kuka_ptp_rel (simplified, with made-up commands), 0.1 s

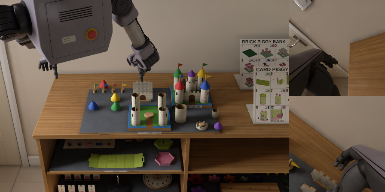R joints 0 28 64 11 -33 31, 429 -562 110, 0 0 -100, 86 -51 0, 54, tips 15 12 124, 24 81 125, 5 81 125, -11 40 66, -27 38 59. L joints 53 -23 8 136 33 -135, 615 -95 184, 0 0 -100, -100 0 0, 96, tips 15 12 123, 26 -105 124, 5 -106 125, -16 -106 122, -40 -102 103. Torso joints 709. Base. Camera -1389 497 1251, 74 -44 -52, -51 -86 -1

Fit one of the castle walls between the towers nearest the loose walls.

R: PTP_REL {A1 1.33, A2 -0.78, A3 -2.00, A4 -0.40, A5 0.79, A6 -0.66}
R: GRIP(50.2)
R: SET_thumb({thumb_x -0.2, thumb_y 4.4, thumb_z 0.0})
R: SET_index({index_x -0.3, index_y -2.6, index_z 0.0})
R: SET_middle({middle_x 0.0, middle_y -3.0, middle_z 0.0})
L: PTP_REL {A1 0.02, A2 0.04, A3 0.04, A4 0.06, A5 0.01, A6 -0.08}
